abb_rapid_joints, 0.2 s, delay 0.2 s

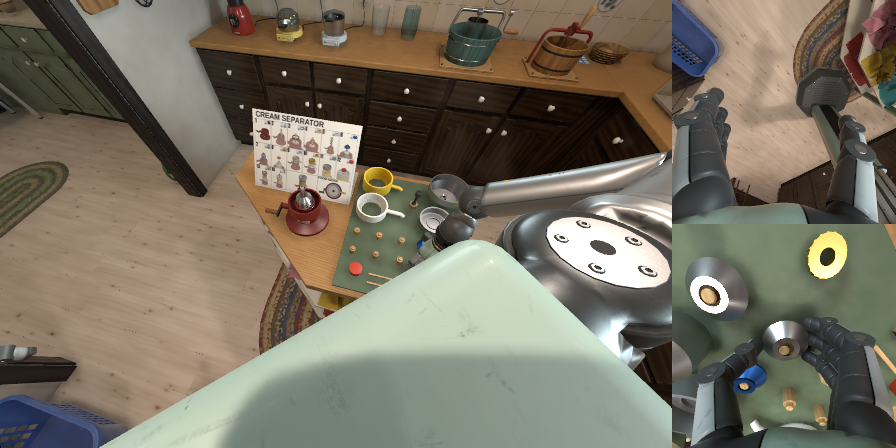R joints 76 95 -125 125 -46 -23 16, 224 -433 31, -1 2 -100, -6 100 2, 49, tips 0 -32 145, 23 28 146, 0 34 147, -23 28 146. L joints 5 139 -14 130 -50 32 -136, 348 437 365, 0 0 -100, 0 -100 0, 126, tips 0 76 145, 23 -74 147, 0 -74 147, -23 -74 147. Torso joints 827. Base. Head -29 57. Camera 113 -34 740, 47 -26 -84, -48 -88 0
T_ROB_R: MoveAbsJ [76.1,94.9,-125.0,124.8,-46.1,-23.4,16.4], vmax, fine, tool0;
T_ROB_R: g_MoveTo 49.0;
T_ROB_R: Set_thumb [0.0,-32.2,144.6];
T_ROB_R: Set_index [23.0,28.2,146.3];
T_ROB_R: Set_middle [0.0,34.5,146.7];
T_ROB_R: Set_ring [-23.0,28.0,146.2];
T_ROB_L: MoveAbsJ [4.7,139.0,-13.9,130.3,-50.2,31.7,-136.4], vmax, fine, tool0;
T_ROB_L: g_MoveTo 126.1;
T_ROB_L: Set_thumb [0.0,75.7,144.9];
T_ROB_L: Set_index [23.0,-74.1,146.5];
T_ROB_L: Set_middle [0.0,-74.1,146.5];
T_ROB_L: Set_ring [-23.0,-74.1,146.5];
Set_torso [827.0];
Set_base [0.0,0.0,0.0];
Set_head [-28.6,57.3];

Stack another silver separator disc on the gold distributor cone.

T_ROB_R: MoveAbsJ [78.4,97.9,-119.3,129.2,-55.1,-22.1,20.3], vmax, fine, tool0;
T_ROB_R: g_MoveTo 34.0;
T_ROB_R: Set_thumb [0.0,-26.8,143.6];
T_ROB_R: Set_index [23.0,26.4,146.2];
T_ROB_R: Set_middle [0.0,27.2,145.8];
T_ROB_R: Set_ring [-23.0,26.4,146.1];
